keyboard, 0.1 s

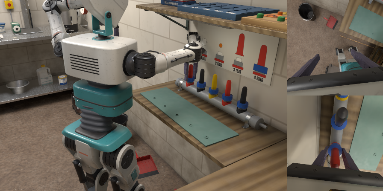R 288 617 1600, 0 100 0, -88 0 -48, 53. L -218 393 1568, 0 100 0, 85 0 -53, 128. Base. Camera 718, 0 42 91, 100 1 0

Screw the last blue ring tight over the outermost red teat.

R> e3 z11
